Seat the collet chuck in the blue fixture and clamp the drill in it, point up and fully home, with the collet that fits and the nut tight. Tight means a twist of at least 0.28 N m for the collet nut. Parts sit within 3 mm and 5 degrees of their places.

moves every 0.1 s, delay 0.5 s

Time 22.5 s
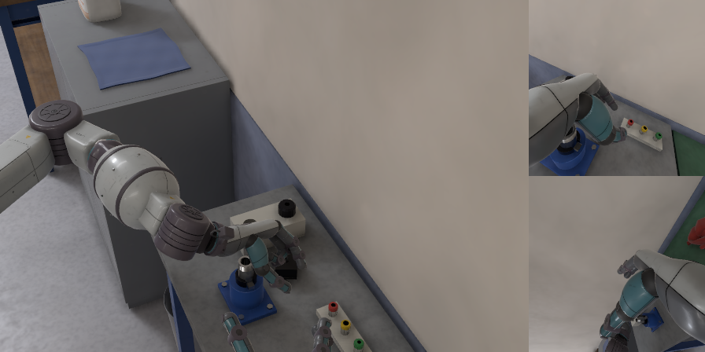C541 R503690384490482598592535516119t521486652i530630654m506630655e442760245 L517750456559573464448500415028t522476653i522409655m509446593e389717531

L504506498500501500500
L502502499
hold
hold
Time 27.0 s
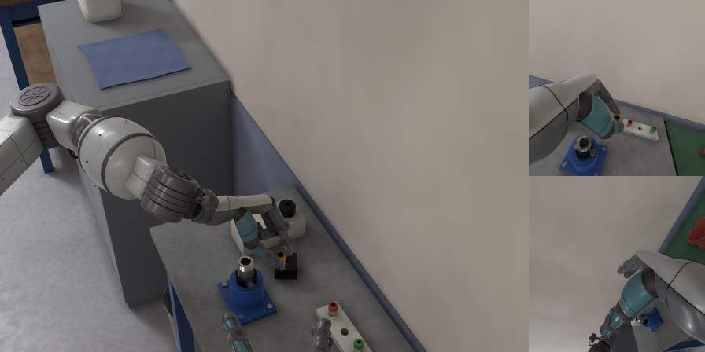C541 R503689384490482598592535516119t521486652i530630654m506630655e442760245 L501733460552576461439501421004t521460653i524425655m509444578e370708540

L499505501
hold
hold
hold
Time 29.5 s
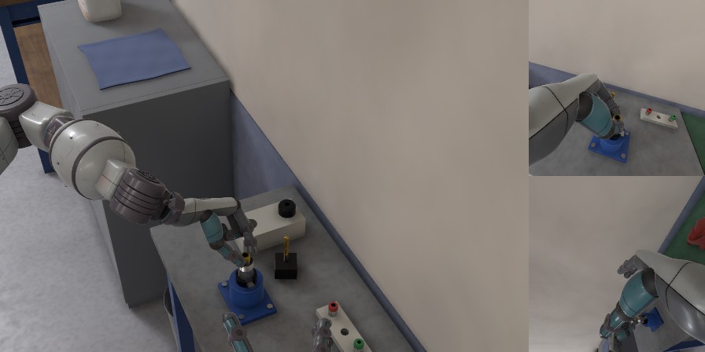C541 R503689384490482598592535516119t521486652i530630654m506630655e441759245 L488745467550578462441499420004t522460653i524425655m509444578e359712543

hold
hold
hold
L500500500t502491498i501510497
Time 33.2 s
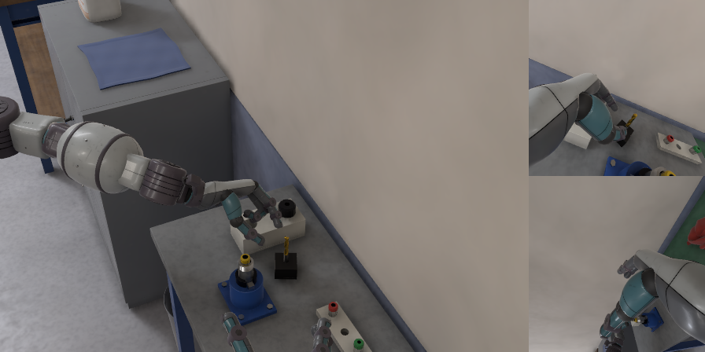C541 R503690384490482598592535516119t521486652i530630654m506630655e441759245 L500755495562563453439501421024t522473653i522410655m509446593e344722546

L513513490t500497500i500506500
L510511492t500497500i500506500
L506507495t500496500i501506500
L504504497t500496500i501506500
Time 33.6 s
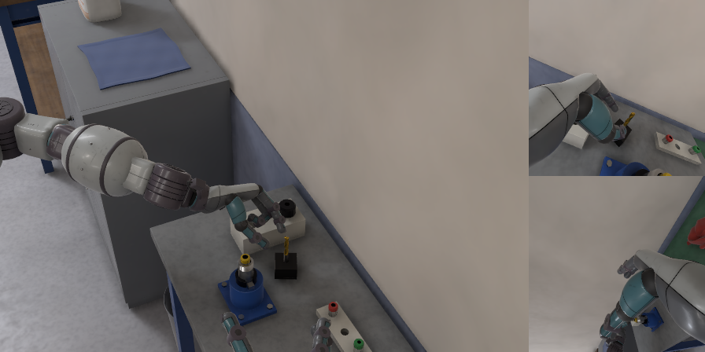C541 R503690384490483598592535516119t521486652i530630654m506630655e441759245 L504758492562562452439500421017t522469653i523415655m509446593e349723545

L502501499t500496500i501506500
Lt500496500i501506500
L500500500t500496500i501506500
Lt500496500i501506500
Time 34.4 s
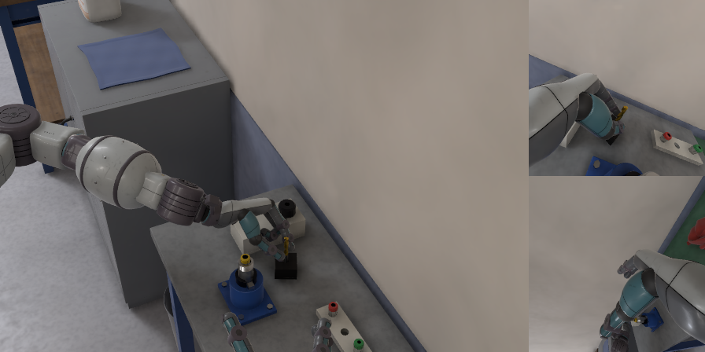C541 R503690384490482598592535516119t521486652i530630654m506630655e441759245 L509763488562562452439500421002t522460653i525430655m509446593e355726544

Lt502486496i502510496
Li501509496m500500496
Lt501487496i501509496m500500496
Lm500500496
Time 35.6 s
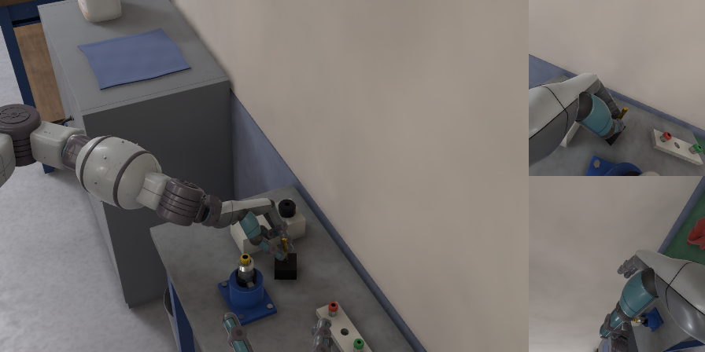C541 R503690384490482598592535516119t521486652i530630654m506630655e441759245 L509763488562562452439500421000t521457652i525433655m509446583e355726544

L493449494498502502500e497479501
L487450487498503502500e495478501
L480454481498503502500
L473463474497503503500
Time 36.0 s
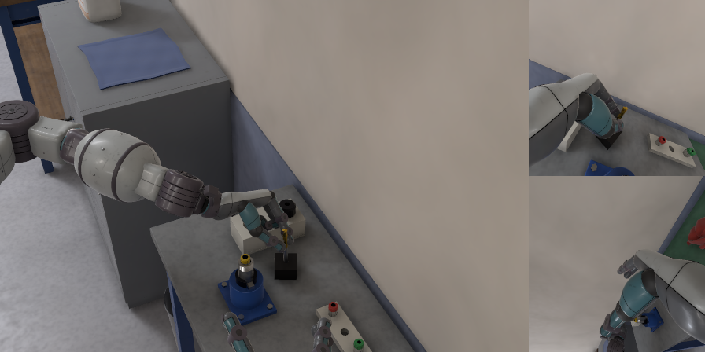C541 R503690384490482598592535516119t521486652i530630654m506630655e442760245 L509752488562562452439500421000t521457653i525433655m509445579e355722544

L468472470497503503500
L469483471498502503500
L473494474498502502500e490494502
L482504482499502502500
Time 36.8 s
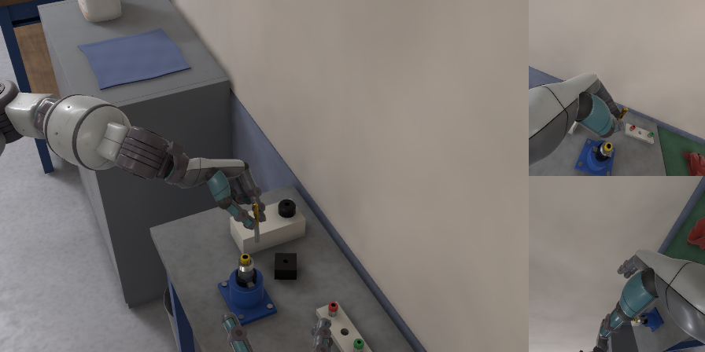C541 R503690384490482598592535516119t521486652i530630654m506630655e441759245 L491724471556562445435492425000t521457653i525433655m509445579e349710545

hold
hold
hold
L500501500501500500500
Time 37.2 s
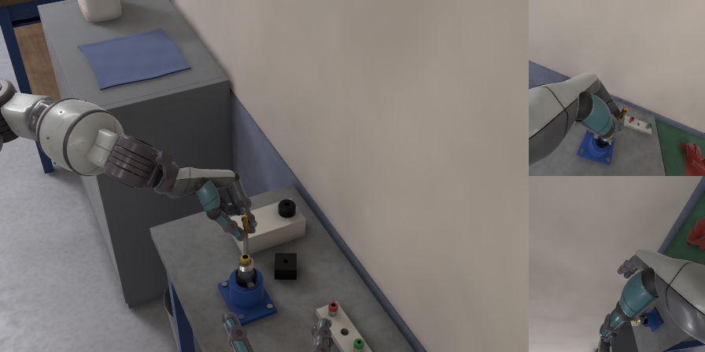C541 R503690384490482598592535516119t521486652i530630654m506630655e442760245 L488727469554563444434490426000t521457653i525433655m509445579e348711546

L499501498503501499500
L498503497503501499500
L498504498
L499506500
hold
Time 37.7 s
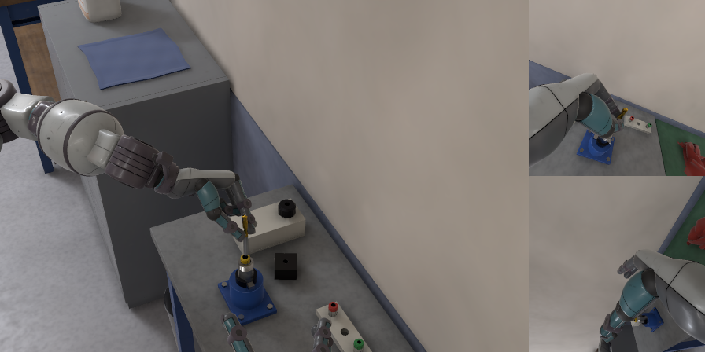C541 R503690384490482598592535516119t521486652i530630654m506630655e442760245 L488728469554563444434490426000t521457653i525433655m509445579e348711546

L500503500
L500502500
L500502500
L500501500
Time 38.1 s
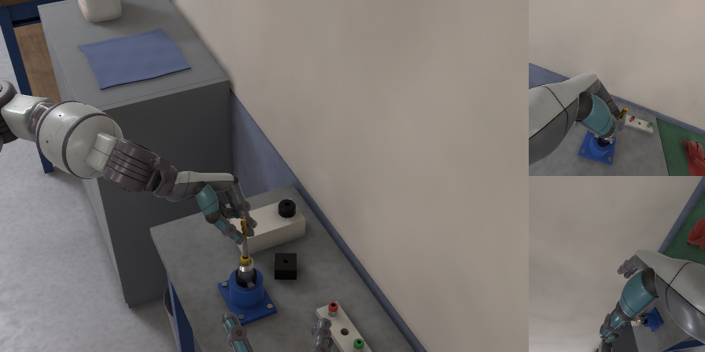C541 R503690384490482598592535516119t521486652i530630654m506630655e441760245 L488729468554564445433493426000t521457653i525433655m509445579e348711546

L500502500
L500504500
L500505500
L500506500
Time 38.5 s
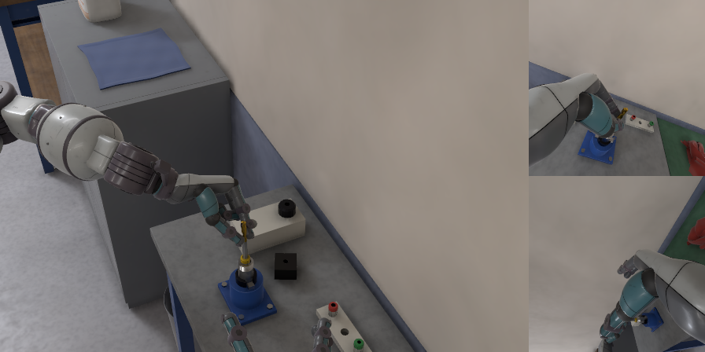C541 R503690384490482598592535516119t521486652i530630654m506630655e442760245 L488730468554564445433493426000t521457653i525433655m509445579e348712546

L500506500
L500506500
L500506500
L500506500
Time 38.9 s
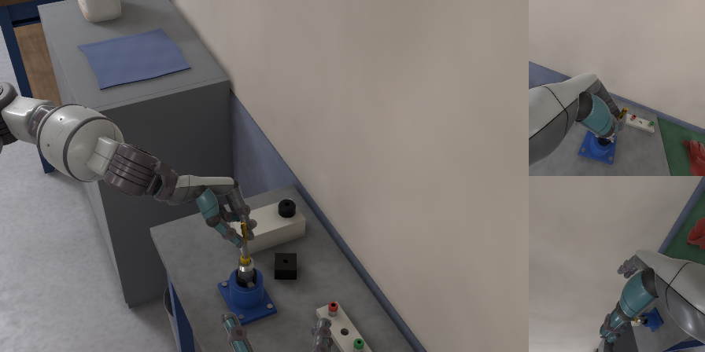C541 R503690384490482598592535516119t521486652i530630654m506630655e442760245 L488732468554564445433493426000t521457653i525433655m509445579e348712546

L500505500
L500505500
L500506500
L500506500
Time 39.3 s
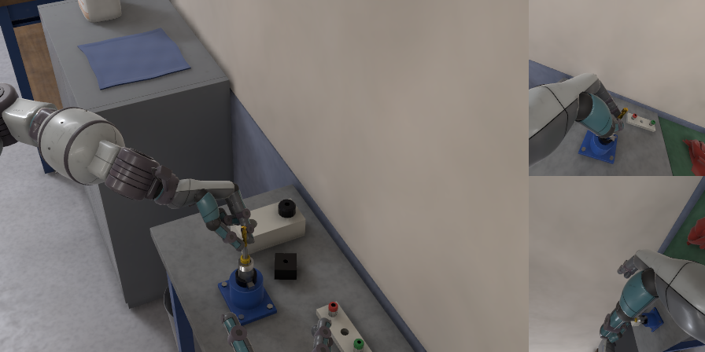C541 R503690384490482598592535516119t521486652i530630654m506630655e442760245 L488734468554564445433493426000t521457653i525433655m509445579e348714546

L500506500
L500506500e499497500
L500506500e499498500
L500504500
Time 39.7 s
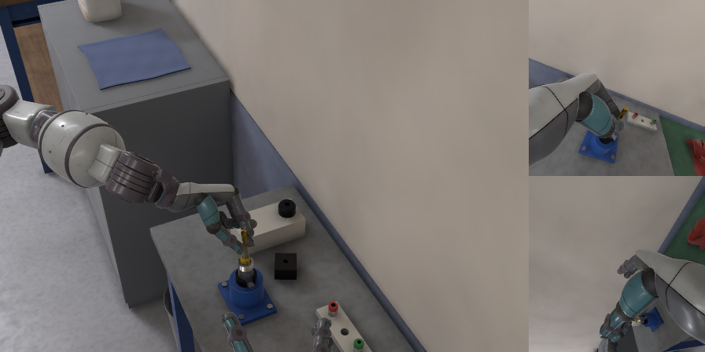C541 R503690384490482598592535516119t521486652i530630654m506630655e442760245 L488737468554564445433493426000t521457653i525433655m509445579e347715546

L500505500
L500502500
hold
L500500500
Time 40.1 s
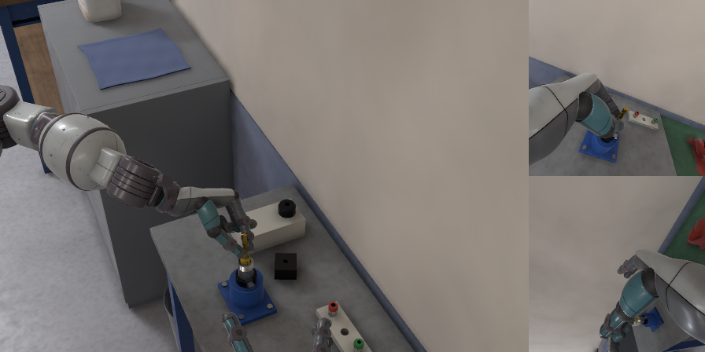C541 R503689384490482598592535516119t521486652i530630654m506630655e441759245 L488739468554564445433493426000t521457653i525433655m509445579e347714546

hold
hold
hold
hold
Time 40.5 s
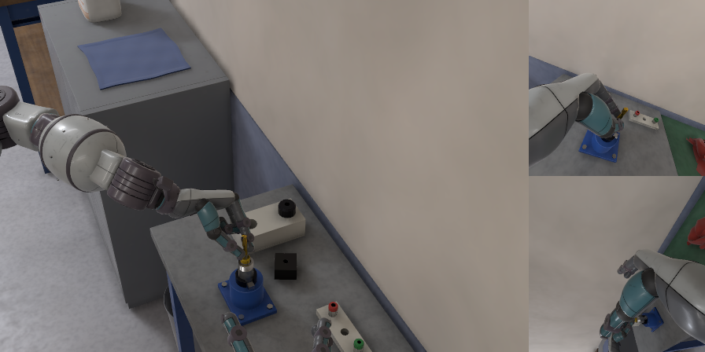C541 R503690384490482598592535516119t521486652i530630654m506630655e441759245 L488740468554564445433493426000t522457653i525433655m509445579e347715546

hold
Lt502491497i502508497
Lt501502501i500492502m500503511
Lt500521503i502470504m498497540
Lt499538503i505452501m498459568
Lt500545499i506457498m501428560
Lt500533497i506475497m502439531
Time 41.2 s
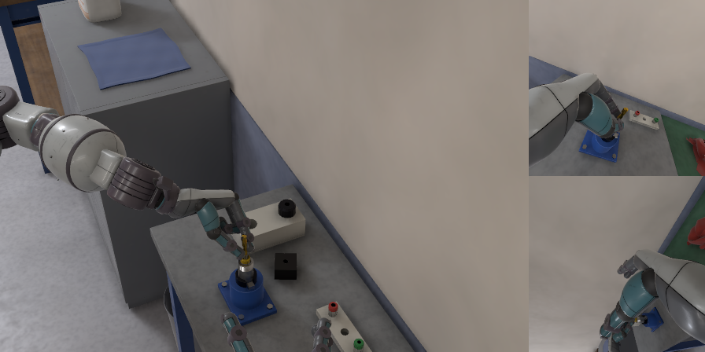C541 R503690384490482598592535516119t521486652i530630654m506630655e441759245 L488740468554564445433493426000t522458653i525433655m509445579e347715546

Lt500520496i504484497m501469505
Lt500510497i503490497m501484499
Lm500490500
Lm500493500
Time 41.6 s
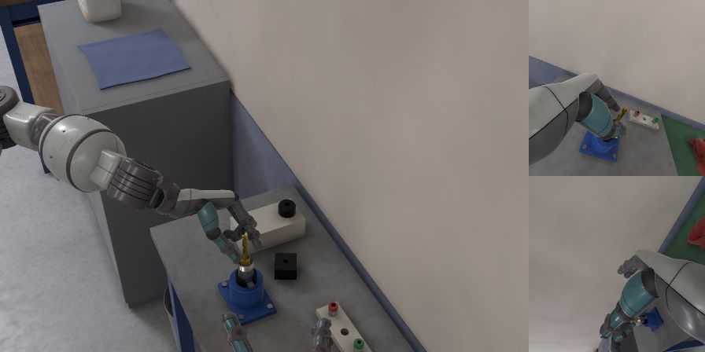C541 R503690384490482598592535516119t521486652i530630654m506630655e441759245 L488740468554564445433493426054t521485657i528394658m507426639e347715546

Lt500501500
hold
hold
L500490500t500491501i500499499m500503500
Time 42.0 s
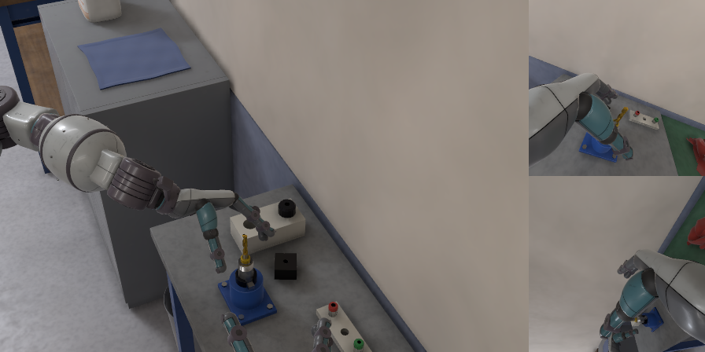C541 R503690384490482598592535516119t521486652i530630654m506630655e441759245 L488740468554564445433493426117t522512652i533374655m509373654e347715546

L500479501501499501500t500488501i500503499m500507500
L502466504503499503500t500490501i500505499m500510500
L506460509506499506500t500492500i500506499m500511500
L513464523510498510500t500491500i500507499m500510500e518473496
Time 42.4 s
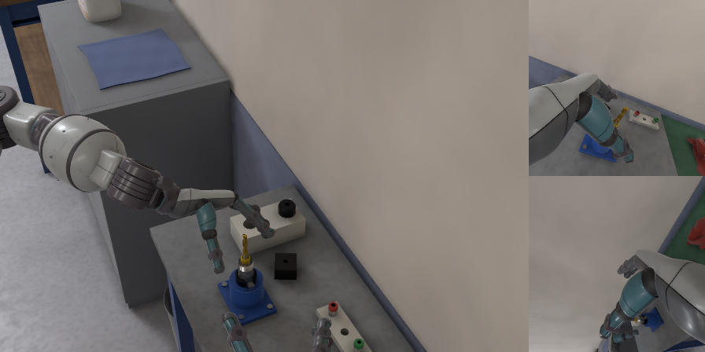C541 R503690384490482598592535516119t521486652i530630654m506630655e441759245 L488740468554564445433493426119t522514652i533376655m509370654e347715546

L519476536512497512500t500489500i500509500m500510500
L523488544513497513500t500489500i500510500m500510500
L524499546513497514500t500495500i500510500m500511500
L524506547513497514500t500496500i500504500m500505500e526486491
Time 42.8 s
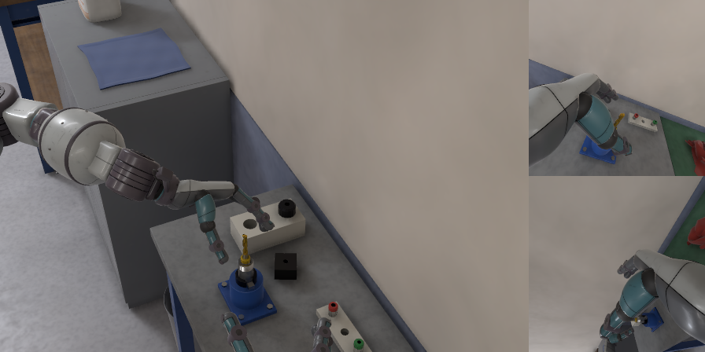C541 R503690384490482598592535516119t521486652i530630654m506630655e441759245 L488730469553567447434493425101t522502653i533381655m509378654e350710545

L524511546513496513500t500501500i500499500m501500500e525487491
L523516544513496513500t500496500i500501500m500501500
L522521542513496514500t499500500i500501500
L521529539513497514500t500498500i500501500m500501500
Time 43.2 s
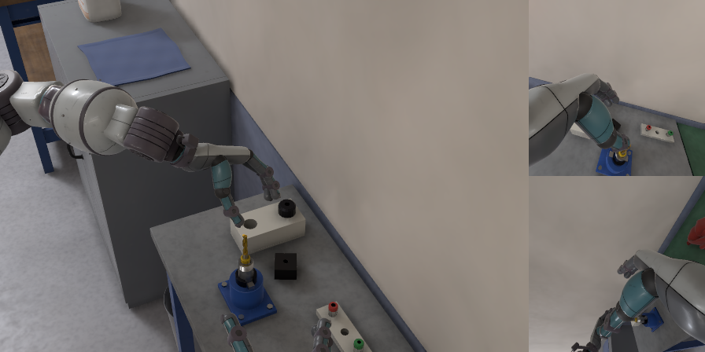C541 R503690384490482598592535516119t521486652i530630654m506630655e441759245 L495722485541582461438495422076t522489653i533393655m509392654e360702542

L520535535513497514500t500494500i500503500m500504500e531499487
L516536527512497512500t500501500i500499500m500501500e529499487
L511534517510497510500t500496500i500502500m500502500e523500489
L506528509507498507500t500502500i500501500m500499500
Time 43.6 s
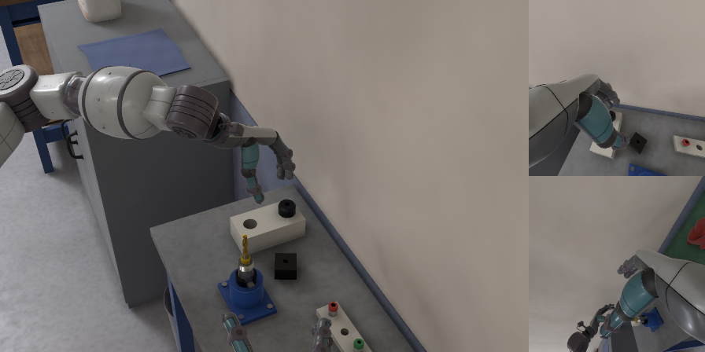C541 R503689384490482598592535516119t521486652i530630654m506630655e441759245 L504727504525594478442496419071t522487653i533396655m509395654e371698538

L503520504505499505500
L501512501
L500505500
L500501500501499500500
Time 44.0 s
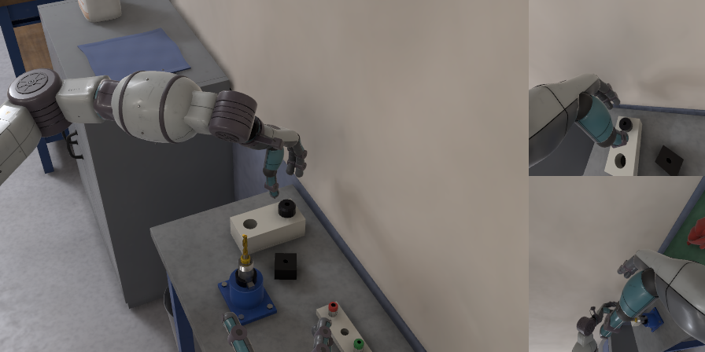C541 R503690384490483598592535516119t521486652i530630654m506630655e441760245 L511741518507600494446499416067t521485653i533397655m509398654e382698533

hold
L500501500500500500500
hold
hold
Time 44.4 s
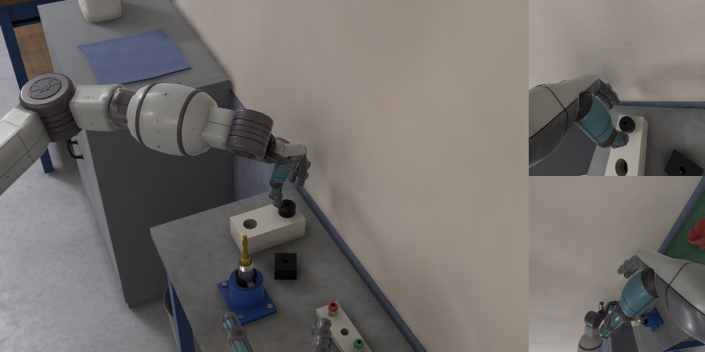C541 R503690384490482598592535516119t521486652i530630654m506630655e441759245 L512748520500600500447500415067t521486653i533398655m509397654e385699532

hold
L501508500t500498500i501501500m500502500
L501516500499500501500t500495500i501504500m500505500
L501523500i500505500
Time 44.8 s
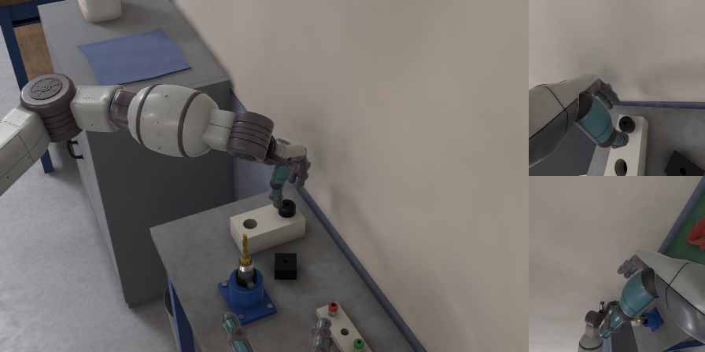C541 R503690384490482598592535516119t521486652i530630654m506630655e441759245 L512748520500600500447500415067t521486653i533398655m509397654e386699532

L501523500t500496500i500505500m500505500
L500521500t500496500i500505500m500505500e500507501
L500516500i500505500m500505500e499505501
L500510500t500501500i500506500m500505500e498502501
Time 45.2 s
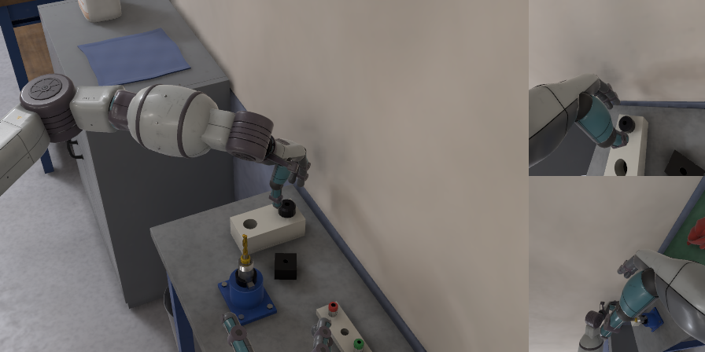C541 R503689384490482598592535516119t521486652i530630654m506630655e441759245 L512750520500600500447500415066t521485653i534399655m509398654e386700532

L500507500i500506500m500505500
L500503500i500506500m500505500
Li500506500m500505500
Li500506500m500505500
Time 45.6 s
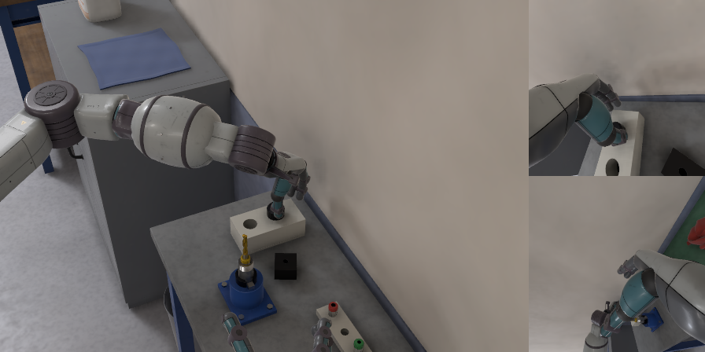C541 R503690384490483598592535516119t521486652i530630654m506630655e441759245 L512759520499600499447499415054t522480653i534405655m509405654e386704532

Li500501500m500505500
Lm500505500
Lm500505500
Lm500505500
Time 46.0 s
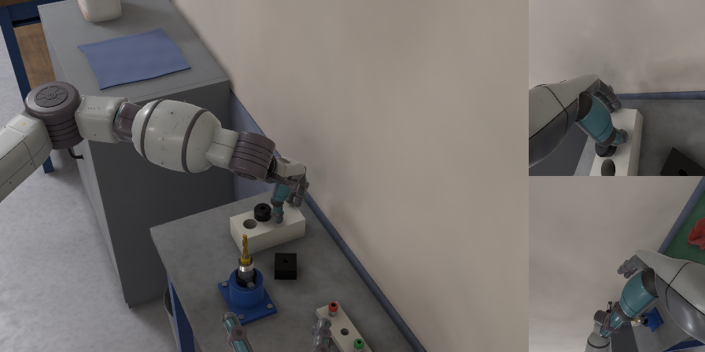C541 R503690384490482598592535516119t521486652i530630654m506630655e441759245 L512762520500600499447499415048t521481653i534412655m509412654e386704532

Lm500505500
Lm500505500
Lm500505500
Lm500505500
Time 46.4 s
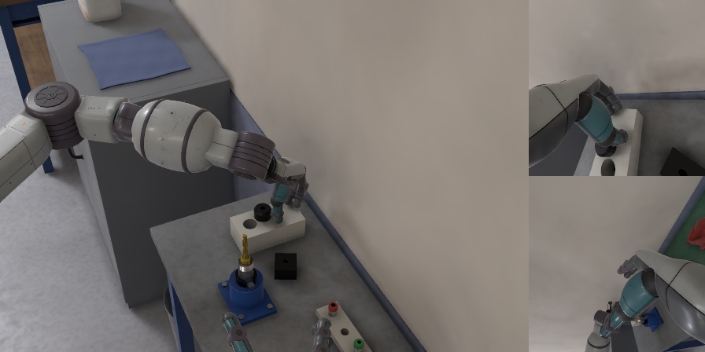C541 R503690384490482598592535516119t521486652i530630654m506630655e441759245 L512762520500600499447499415044t522481653i534415655m509418654e386704532

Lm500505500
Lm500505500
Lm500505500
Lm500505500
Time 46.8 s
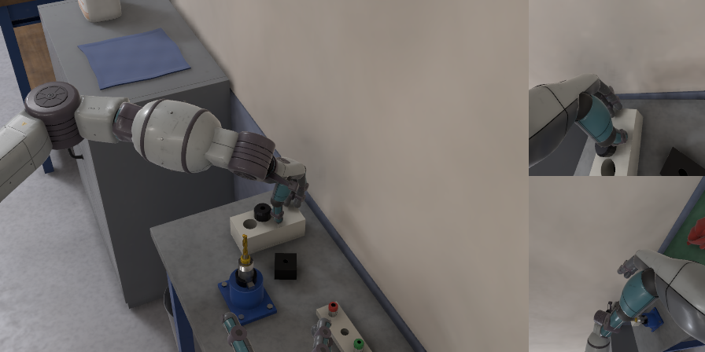C541 R503690384490482598592535516119t521486652i530630654m506630655e441759245 L512762520500600499447499415041t522481653i534414655m509424655e386704532

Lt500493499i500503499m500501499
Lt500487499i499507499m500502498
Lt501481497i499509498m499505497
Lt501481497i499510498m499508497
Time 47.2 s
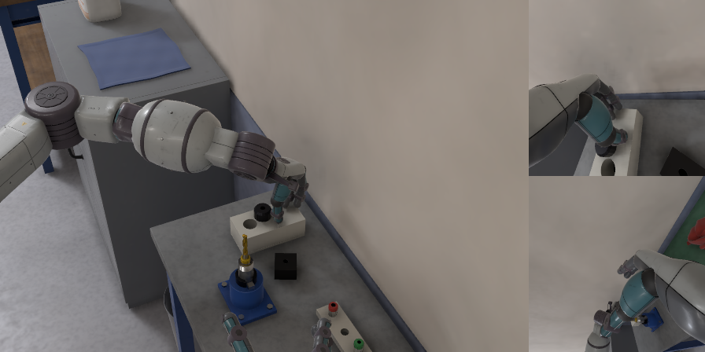C541 R503690384490482598592535516119t521486652i530630654m506630655e441759245 L512762520500600499447499415038t522481653i534414655m509431655e386704532

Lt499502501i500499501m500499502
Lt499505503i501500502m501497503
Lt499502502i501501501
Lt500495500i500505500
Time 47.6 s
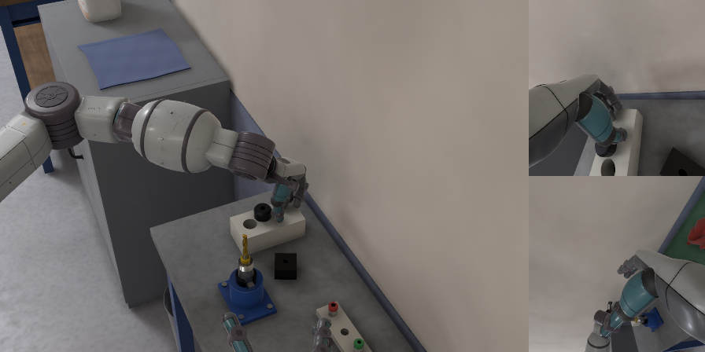C541 R503690384490482598592535516119t521486652i530630654m506630655e441759245 L512762520500600499447499415025t522472653i533419654m509434653e386704532

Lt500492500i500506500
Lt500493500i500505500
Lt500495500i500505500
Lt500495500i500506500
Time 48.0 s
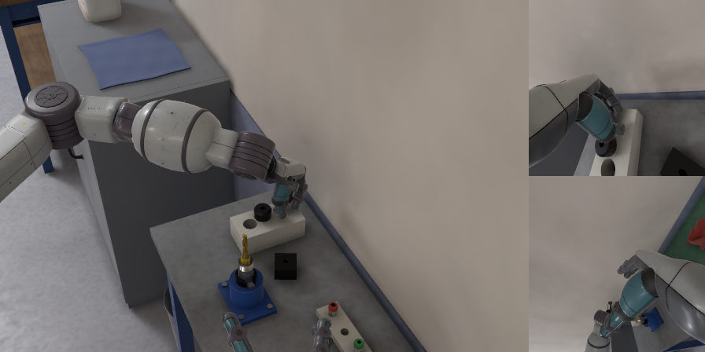C541 R503690384490482598592535516119t521486652i530630654m506630655e441759245 L512762520500600499447499415018t521467653i534422655m509436654e386704532

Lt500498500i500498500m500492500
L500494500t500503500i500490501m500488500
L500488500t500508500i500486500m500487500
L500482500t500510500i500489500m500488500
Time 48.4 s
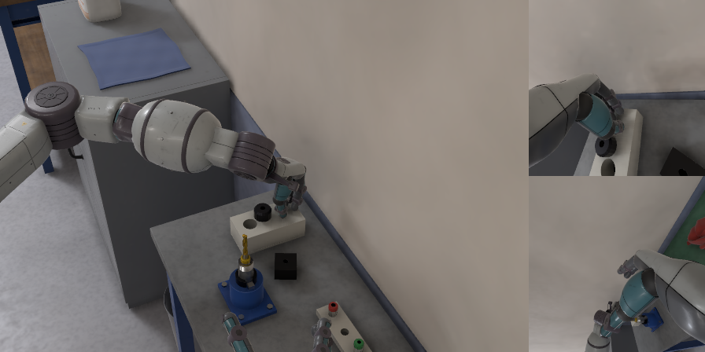C541 R503690384490482598592535516119t521486652i530630654m506630655e441759245 L512762520500600499447499415006t521459653i534429655m509436655e386704532

L500481500t500511500i500491499m500489500
L500483500t500511500i500491500m500489500
L499487500t500511500i500490500m500489500
L491490499t500512500i500489500m500489500
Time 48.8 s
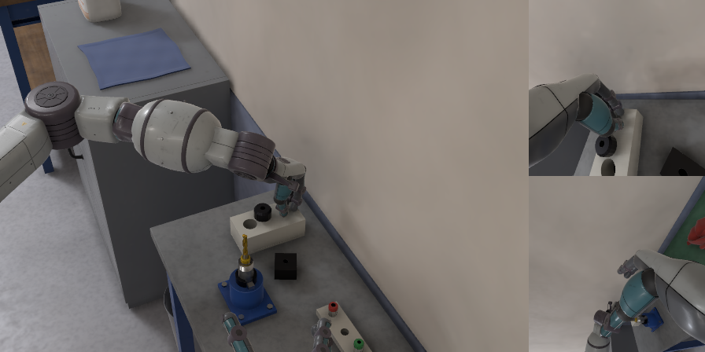C541 R503690384490482598592535516119t521486652i530630654m506630655e441759245 L512760520500600499447499415011t522458653i534425655m509426654e386703532

L483490497t500512500i500489500m500489500e485493507
L479489496t500510500i500491500m500491500
L479487495
L479490495
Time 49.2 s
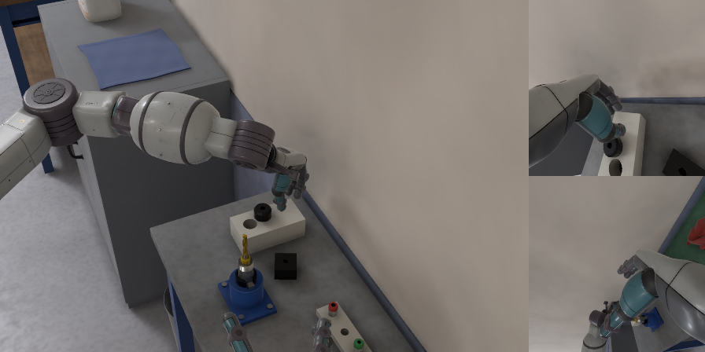C541 R503690384490482598592535516119t521486652i530630654m506630655e441759245 L512753520500600499447499415038t521471653i534412655m509412654e386701532

L481492495500500500500
L486499497
L491504498
L496506499
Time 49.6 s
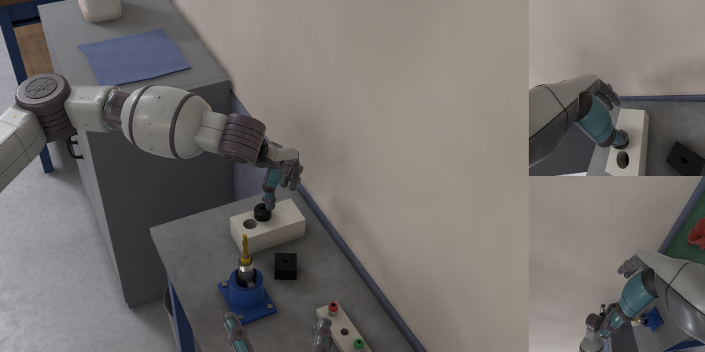C541 R503689384490482598592535516119t521486652i530630654m506630655e441759245 L505748519500600499447500415065t521485653i534399655m509399654e380699535

L499504499
hold
hold
hold
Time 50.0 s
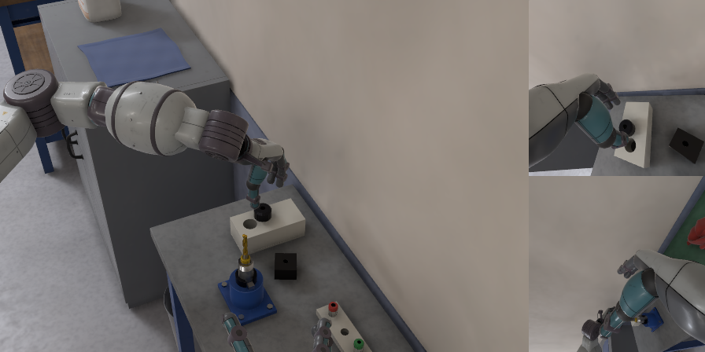C541 R503689384490482598592535516119t521486652i530630654m506630655e441759245 L498746517501600500447500415068t521486653i534398655m509398654e375699537

L501510500t500495500i500503500m500503500e500501500
L501519500500500501500t500493500i500505500m500505500e502503500
L501525500i500505500m500505500e502507500
L501524500t500496500i500505500m500505500e500508501
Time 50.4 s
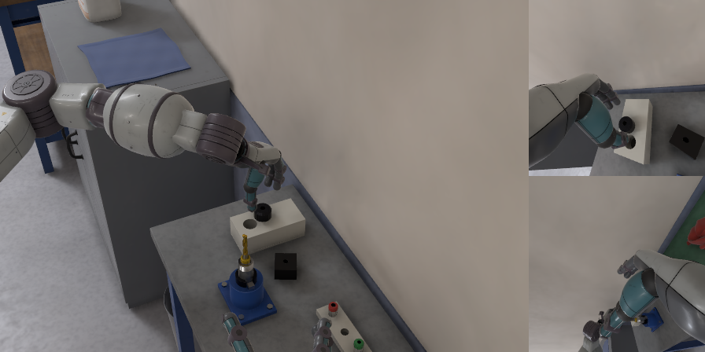C541 R503690384490482598592535516119t521486652i530630654m506630655e441759245 L498748517500600499447500415068t521486653i534398655m509398654e375700537

L500522500t500497500i500505500m500505500
L499516500t500497500i500506500m500505500
L499511500t500496500i500506500m500505500
L500507500t500496500i500506500m500505500
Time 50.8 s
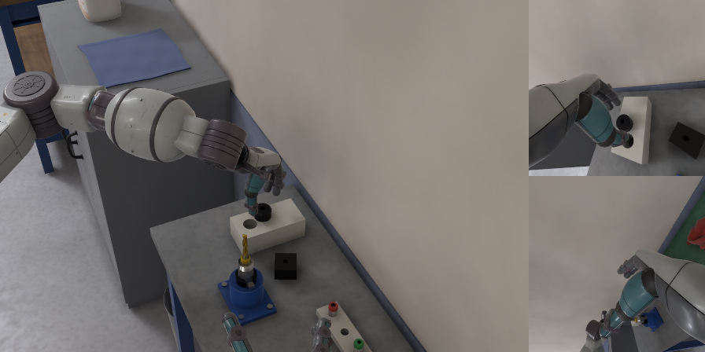C541 R503690384490482598592535516119t521486652i530630654m506630655e441759245 L498754517499600499447499415058t521481653i534403655m509402654e375701537

Lt500496500i500506500m500505500
Lt500496500i500506500m500505500
Lt500496500i500506500m500505500
Lt500495500i500506500m500505500
